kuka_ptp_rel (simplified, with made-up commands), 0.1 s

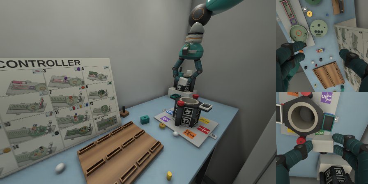R joints 31 125 -44 112 116 -58 1, 315 -526 201, 7 -2 -100, 100 7 7, 32, tips 0 -23 144, 12 26 146, -12 26 146. L joints 101 59 -70 95 -77 97 29, 478 165 293, 0 0 -100, 87 -50 0, 62, tips 0 40 145, 12 -39 146, -12 -39 146. Torso joints 477. Base. Head -46 20. Camera 173 -67 291, 65 -67 -34, -72 -70 0

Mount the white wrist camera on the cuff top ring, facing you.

R: PTP_REL {A1 1.22, A2 2.45, A3 -3.23, A4 1.77, A5 3.22, A6 2.17, A7 8.29}
R: GRIP(17.4)
L: PTP_REL {A1 0.12, A2 0.05, A3 0.06, A4 0.05, A5 0.02, A6 0.06, A7 0.05}
L: GRIP(62.6)
